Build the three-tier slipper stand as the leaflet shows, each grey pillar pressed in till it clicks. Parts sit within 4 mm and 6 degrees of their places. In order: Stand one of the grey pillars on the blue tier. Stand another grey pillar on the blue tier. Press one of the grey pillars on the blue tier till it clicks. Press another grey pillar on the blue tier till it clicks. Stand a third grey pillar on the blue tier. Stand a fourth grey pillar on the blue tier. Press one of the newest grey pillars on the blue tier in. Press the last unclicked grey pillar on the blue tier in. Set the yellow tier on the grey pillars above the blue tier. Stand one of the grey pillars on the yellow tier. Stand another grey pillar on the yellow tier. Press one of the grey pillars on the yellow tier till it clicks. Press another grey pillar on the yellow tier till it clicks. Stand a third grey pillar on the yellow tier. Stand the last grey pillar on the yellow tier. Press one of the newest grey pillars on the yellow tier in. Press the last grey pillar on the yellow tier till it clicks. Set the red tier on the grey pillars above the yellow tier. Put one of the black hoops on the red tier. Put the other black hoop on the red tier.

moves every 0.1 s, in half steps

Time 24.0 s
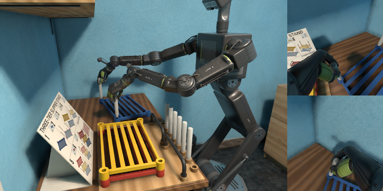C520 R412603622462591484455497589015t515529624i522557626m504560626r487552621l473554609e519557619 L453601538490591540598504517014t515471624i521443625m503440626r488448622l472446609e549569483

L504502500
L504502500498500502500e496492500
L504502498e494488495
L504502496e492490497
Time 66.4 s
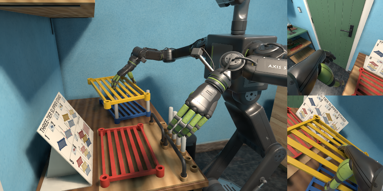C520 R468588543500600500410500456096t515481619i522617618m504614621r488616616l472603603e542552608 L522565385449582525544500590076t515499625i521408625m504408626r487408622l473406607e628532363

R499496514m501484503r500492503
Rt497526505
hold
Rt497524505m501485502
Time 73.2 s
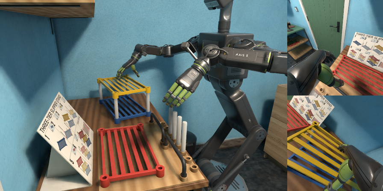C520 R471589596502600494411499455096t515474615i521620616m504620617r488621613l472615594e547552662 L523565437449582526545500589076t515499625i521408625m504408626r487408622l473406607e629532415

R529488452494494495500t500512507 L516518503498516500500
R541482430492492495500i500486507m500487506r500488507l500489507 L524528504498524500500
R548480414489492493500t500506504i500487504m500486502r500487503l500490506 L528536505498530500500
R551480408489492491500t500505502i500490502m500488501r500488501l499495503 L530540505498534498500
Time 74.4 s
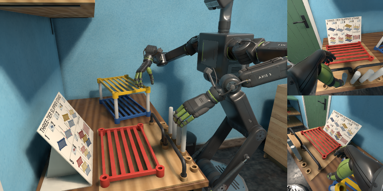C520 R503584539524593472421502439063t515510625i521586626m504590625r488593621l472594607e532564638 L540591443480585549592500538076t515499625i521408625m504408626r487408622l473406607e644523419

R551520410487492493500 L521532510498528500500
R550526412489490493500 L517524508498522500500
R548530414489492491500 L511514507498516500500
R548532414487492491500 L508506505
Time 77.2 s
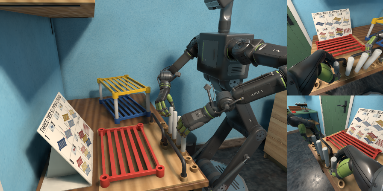C520 R532610492541583461430501429021t515526625i521562626m504562626r488563622l472565610e538588604 L542608451487585550597500524022t515474625i521438626m504438626r487437622l472436609e636531416

Ri500497500r500495500l500495500 Li500503500r500505499l500502500
Rt501511497i500493498m500496498r500493500l500494500 Lt501489497i500507498m500505498r500507500l500505500
Rt503526490i499483494m500490496 Lt503477491i499516495m501510496r500507500l500506500
Rt504537481i499477490m501486494 L502498502500502500500t504468486i499520492m501512495
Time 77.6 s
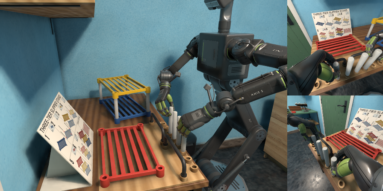C520 R532609492541583461430500429015t516532624i521561625m504561625r488556622l472559610e538588604 L542608451487586550597500524014t515469624i521440626m504440626r487445622l472442609e636531416

Rt504533484i499478491m501488495 Lt503471488i499518493
Ri499477491m501486495r500498500l500497500 Li499519493m501512496r500502500l500502500
Rt503529487i498478491m500486495 Lt502477491i499516494m501511496
Rt502526489i497480492m500487495 Lt501485495i499511496m500509497
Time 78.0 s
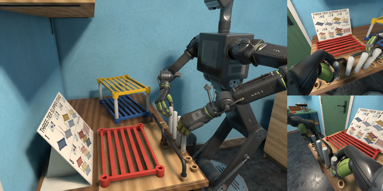C520 R532609492540583461430500429014t515532624i520560626m504561626r488554622l472556610e538588604 L542608451488585550597500524014t515469624i522440626m505440626r487447622l472445609e636531416

Rt502521492i498485494m500490496 Lt501489497i498509497m500507497
Rt503518494i501487496m501492497 Lt501491498i498507498m500506498
Rt502514496i500489497m501493498 Lt501492498
Rt501512497i499490497m501494498 Li500506498m500505498
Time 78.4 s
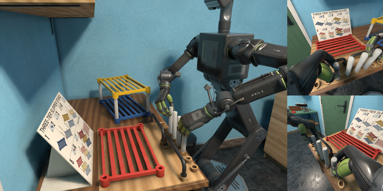C520 R532609492540583461430500429015t515530624i521560626m504561626r488554622l472555610e538588604 L542608451488585550597500524016t515471624i521440626m504441626r487447622l472445609e636531416

R502494502t501509497i500492497 L502492504
R502472502t501509497i500493497m500495498 L502472504
R500446504t501509498 L500448504t501489497i499506498
R488428517500504500500t502515496i499492497m500495498 L502426504t502487497i499507498
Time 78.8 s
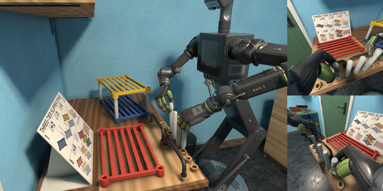C520 R532602493540583461430500429015t515529624i521559625m503560625r488554622l472555610e536586603 L542601451488586550597500524015t515471624i521441625m504441626r487447622l472445609e638528417

R475420534500510500500t503523492i499488496m501493497 L502412504t502486496m501505498
R461422551500516500500t503525491i499487495m501492497 L500402504i499508497
R452424562500522500500i499485495m501491497r500499500l500499500 L499394506t501485496i499509497m500506498
R445426567502524500500t501523492m501491496e476460542 L499390506t501484495i499510496
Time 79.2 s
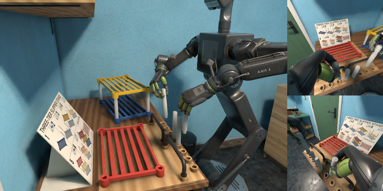C520 R522585504534583456420500439014t516531624i522559626m504560626r488553622l472555610e531580609 L542580451488586550597500524015t516471624i521440626m504441626r487447622l472445609e644522419

R447426567502522500500t501521493i498486495 L497392508e516498505
R447426567500522500500t501517495i498488496m500492497 L486396517t500485496i500510497e498514496
R447428567500524500500t500512497i499491497m500494498 L473402530m501506497
R441430569502524500500t500509498i500493497m500495498 L455418546
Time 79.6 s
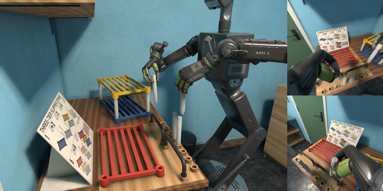C520 R509570518526583451411501454015t516530624i521559626m503559626r488553622l472554610e527571618 L538558455488586550597500524015t515471624i521441626m504441626r487447622l472445609e643524418

R441438571502524500500t500508498i500494498m501496498 L442442561500502500500t500486496i499509497
R439444575502526500500t499507498i499495498 L431464570t500487497i499508498m501505498
R436450578500526500500t500509498 L427480575498502500500t500488497i499507498
R434458580500528500500t500511497i499494498 L426492579498502500500t500491498i499506498
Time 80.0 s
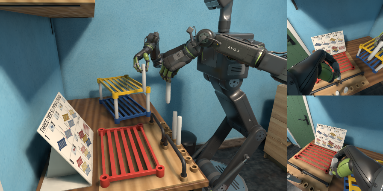C520 R494558533516583447404501473016t515529624i521559625m504559625r488553622l472554610e525563626 L522552470489586549597500522015t515471624i521441626m504441626r487447622l472445609e618536414

R436466582502530500500t500513497i500493498 L428496580498502500500t500492498m500504498
R434474584502530500500t500514496m500495498 L428498578t500492498i500505498
R432480584500530500500i499492497 L428498578498502500500
R432490584502530500500 L428498578t500490497
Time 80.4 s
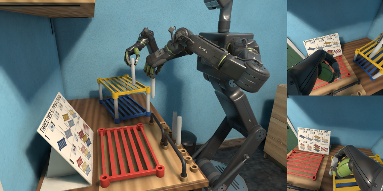C520 R478554551504584446400502495015t515530624i521559625m504560626r488553622l472554610e527559634 L506552486490587549598499521016t515472625i521441626m504441626r487447622l472445609e591542420

R432496584502530500500 L426498577498502502500t501488497i499507498m500505498e401500549
R432496584502530500500t500512497e511486529 L427498575t501486496i499508497e408498556
R432496584502530500500 L427498573t501484496i499509497m501506498e414498562
R430496584502530502500 L427498575500502500500
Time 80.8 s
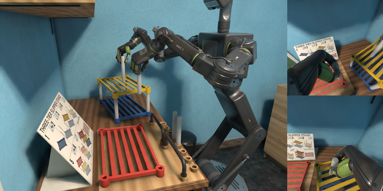C520 R462554569492585447402502517015t515529624i520559625m503559626r488553622l472554610e529555641 L489551502491587548598500520015t515471624i521441626m504441626r487447622l472445609e570542432

R430498582500530502500 L429500574498502500500
R432496582500532500500t500514497 L429498574498502502500t501486496
R432496580502532500500t500512497i500492498 L429498574t501487496m500506497
R432496580502530502500t500514496m501494498 L429498570t500489497i500508498
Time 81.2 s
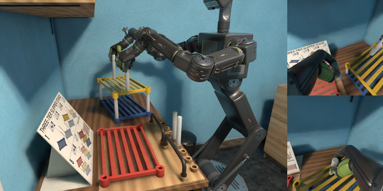C520 R445554588481585451408502540015t515529625i521559626m503559626r488553622l472554610e529553642 L473552519492588547598499518015t515471624i521441626m504441626r487447622l472445609e554540449

R432496578502530502500i500491497 L429498568498500502500
R430496580502532500500 L436498562498502502500i500507497m500505498
R430496578502532500500t500511497i499492497m501495498 L445496553t500490497
R433496576502530502500t500510497i499493498 L456498542i499506498
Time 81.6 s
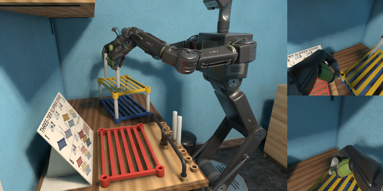C520 R429554606470585457420502559015t515529625i521558625m504560626r488553622l472554610e526550639 L459552532493589546599500517015t515471624i522441625m504441626r487447622l472445609e544536466

R437496570502528502500i499494498m500495498 L465498533t501488497i499507498
R444494563504526502500t500510498e477464472 L478506518t501483495i499509497m501506497
R453496554504522502500 L491516507t501482495i499510496e497502516
R464502543502518502500t500511497 L498522500t501485496i499509497e502506502
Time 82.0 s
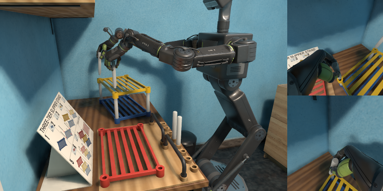C520 R416554620463586464431501573015t515529625i521558626m504559626r488553622l472554610e522543634 L454554536492588546599500517015t515471624i521441625m504441626r487447622l472445609e542535474

R473512528500514500500 L502522498t501488497i499507498m500505498
R485520515502508500500t500509497 L504516498
R495522506t500509498 Lt501489497
R502516502t500511497
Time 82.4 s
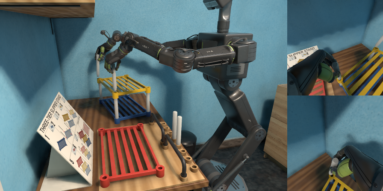C520 R412559623462586467435500576015t515529624i521558625m504559626r488553622l472554610e520542631 L454557536492588546599500517015t515471624i521441626m504441626r487447622l472445609e542537474

R504502500500502502500t501514496i500492497 Lt500490497
hold
R504496496m501494497
Rt500510498i499494498m501495498 Lt501488497
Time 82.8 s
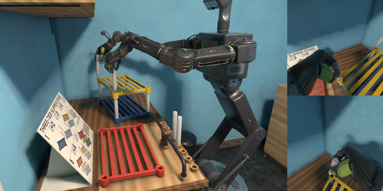C520 R412559623461586467436500576015t515529624i522558625m504559626r488553622l472554610e521542631 L454557536492588546599500517015t515471624i521441626m504441626r487447622l472445609e542537473

Rt500511498 Lt501487497
Rt500512497 Li500508497
Rt500512497
Rt500510497
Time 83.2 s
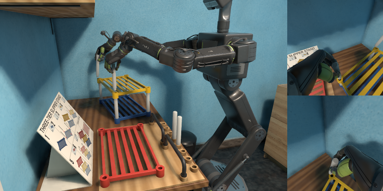C520 R412559623461586467436500576015t515529625i521558625m504559626r488553622l472554610e521542631 L454557536492588546599500517015t515471624i521441625m504441626r487447622l472445609e542537473

Rt500509498i499495498m500496498 Lt501488497i499507498
R506496497t500508498 L504498496
R507496495t500509498 L507498493
R507496495t500511497
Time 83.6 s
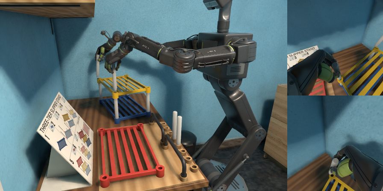C520 R412559623461586467436500576016t515529625i521559625m504559626r488553622l472554610e521543631 L454557536492588546599500517015t515471624i521441626m504441626r487447622l472445609e542537473

Rt500512497i500494498m500495498 Lt501489497
Ri500493498
hold
Rm501495498
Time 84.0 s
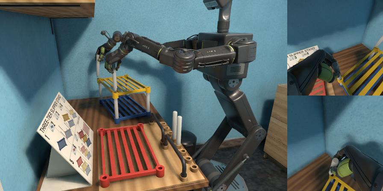C520 R413559623461586467436500576015t515529624i521558625m504559626r488553622l472554610e521543631 L454557536492588546599500517015t515471624i521441626m504441626r487447622l472445609e542537473

R504498498500500496500 L502502502498500502500
R502498498503500494500 L501506506
R502498496505500494500 L503508506498500502500t500490497
R502498496505500494500 L504506504498500502500
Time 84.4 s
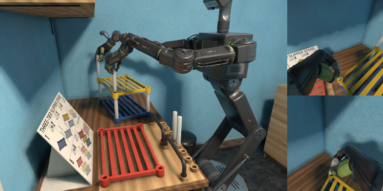C520 R412560623464588469436501576015t515529624i521558625m504559626r488553622l472554610e520541629 L454559537491589545599502517015t515471624i521441626m504441626r487447622l472445609e542537474

R502498496505500494500 L504504502
R502500496503500494500t501510497i499494498 L504504498t501488497
R502500496503500494500 L504508498t501486497i500508497
R504500496505500494500 L504508498m501505498
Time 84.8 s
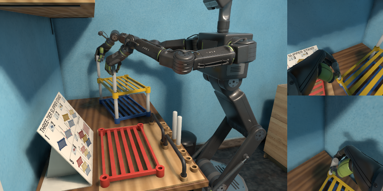C520 R412561622468590471436502576015t515529624i521559625m504559626r488553622l472554610e518538626 L454561537491589544599502517015t515471624i521441625m504441626r487447622l472445609e542538474

Rt500512497i500493498 L504508498
R504496498t500514497i500492498 L504506498t501488497
Ri499492497
L502498498t500490497i499507497
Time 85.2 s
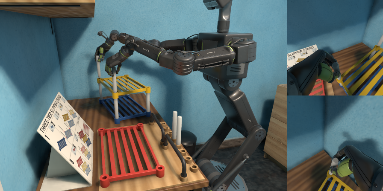C520 R412561623469591472436502576015t515529625i521558625m504559626r488553622l472554610e518538625 L454562538491589544599502517015t515471624i521441625m504441626r487447622l472445609e542539474

Rt501511497i499493498
Rt500510497i500494498 Li499506498
Rt500509498i500494498 Lt501487497i500508498
Rt500508498m500496498 Lt501484496i500509497m500506498
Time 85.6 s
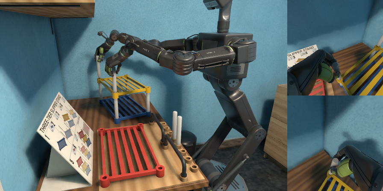C520 R412561622469591472436502576015t515529625i521558625m504559626r488553622l472554610e518538625 L454562537491589544599502517015t515471624i521441625m504441626r487447622l472445609e542539474

Ri499495498
Lt501486496
Rt500510498 L504498498t500490498i499506498m500504498
R504498498t500511497 L504504498t500497499i500502499m500501499
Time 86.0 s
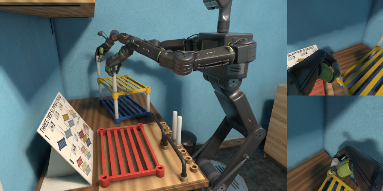C520 R412561622469591472436502576015t515529625i521558625m504559625r488553622l472554610e518538625 L454562538491589544599502517015t515471624i522441625m503441626r487447622l472445609e542539474

R504500498500500502500i500494498 L504508498t500501500i500499500m500499500r500499500l500499500
R506502499 L504506496t500503500i500497500m500497500r500496500l500496500
R506502501500500502500t500511497m501495498 L504496496498500500500t500504500i500495500m500495500r500494500l500494500
R504500498t500512497i499493498 L504466498492500497500t500516499i500482499m501483499r500476500l500480500
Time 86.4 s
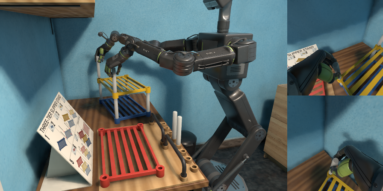C520 R412562623468590472435501576015t515529624i521559625m504560625r488553622l472554610e518539626 L454563537491590543599502517025t515476624i522436625m503436626r487441622l472440609e543540474

R504502498 L504436500486500497500t500511500i500485500m501484500r500479500l500482500
R506506499 L494432499484500497500t500505500i499490500
R506508501 L480450496484500495500m500497500l501493499e490438559
R504506498 L472474495488500497500e492446560
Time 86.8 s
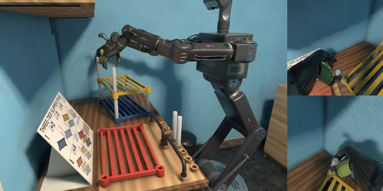C520 R412564623468590471436501576015t515529624i521559626m504560625r488553622l472554610e518540626 L451551537495594533599500517046t515484624i521423625m504422626r487422622l473422609e540528482

R504504498 L471492493492500499500l500497500e499460552
R504502496 L483508492e499484532
Rt501511497 L499516494e499498506
L505522494
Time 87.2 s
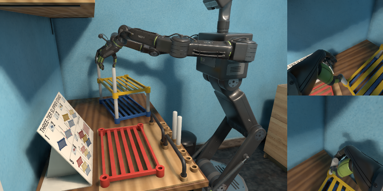C520 R412565623468590471435501576015t515529624i521559626m504560625r488553622l472554610e519541626 L447553536495595531599500517046t516484624i521423625m504423626r487422622l472420609e540523487

L504524496t499500500
R502498498 L504530498
L502530498t496500500e498508500
L500530500t495501501e500506500
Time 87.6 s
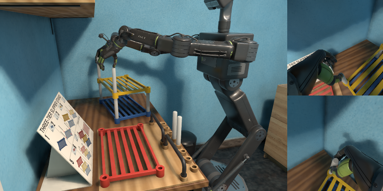C520 R413564622468590472435501576015t515529624i521559625m504560625r488553622l472554610e518541626 L448553535495595531599499517045t519482624i521423625m504423626r487422622l472420609e540523487

L500526500t494502501
L500514502t493502501
L500500504t492503501e501488506
L502486502
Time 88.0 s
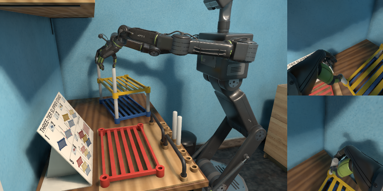C520 R412565622468590471435501576015t515529624i521559625m504560625r488553622l472554610e518541626 L447553536496595531599499517046t514484625i521423625m504423626r487422622l472420609e540521488

L504476498t494502500
L506476497t500500499
Lt503499500
Lt504499500
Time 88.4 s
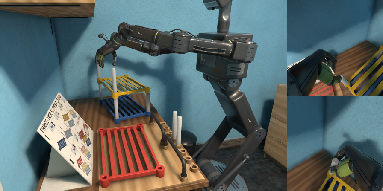C520 R412564622468590472435501576015t515529624i521559625m504560625r488553622l472554610e519541626 L447550536495595530599500517047t513484624i521423625m504423626r487422622l472420609e541518487

hold
hold
hold
R504502498t500505499i500497499m500498499 L517484490t500512500i500488500m500488500r500488500l500489499
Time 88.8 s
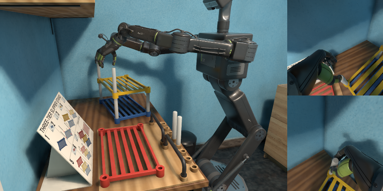C520 R412565623468590471435501576015t515529624i521559626m504560625r488553622l472554610e519541626 L447550536495595530599500517047t515484625i521422625m504422626r487422622l472419609e541519488

R506504499t499500500i500499500m500499500 L530472477502500500500t500515500i500485500m500485500r500485500l500486498
R506502497t500498500i500502500m500502500r500502500l500502500 L548490458504502500500
R506494497t500496500i500504500m500504500r500505500l500505500 L566522444504502500500
R506470497497500506500t500491499i500513499m500511499r500517500l500515500 L572540435506502501500l501500500
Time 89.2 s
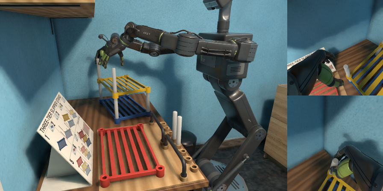C520 R412565622468590471435501576023t515525625i521562626m504563625r488557622l473558610e519541626 L458550527494594533599501516076t515499625i521408625m504408626r487408622l472406607e544519470

R508444501495500510500t500487500i500517500m500517500r500519500l500522500 L574542435506502501500e538526395
R505440513493500511500t500492500m500513500 L576542435506502499500l500500501
R496452524491500513500t500497500i500506500m500506500r500510500l500510499 L578540437506502499500
R487474529493500509500 L576540437506504499500
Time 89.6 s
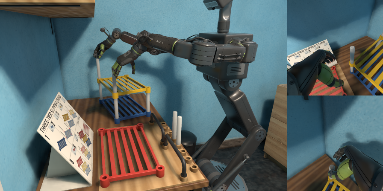C520 R411554626460585466436500576047t515516624i521577625m504577625r488576622l473579609e520539629 L474559513494593537599501515076t515499625i521408625m504408626r487407622l473407608e555525447

R484494525495500506500 L574542435504504498500l500499500
R491508513498500504500 L573542433504502498500e567526428
R499518506 L575542433506502499500e577524431
R508526503 L576542435506502501500e580522437
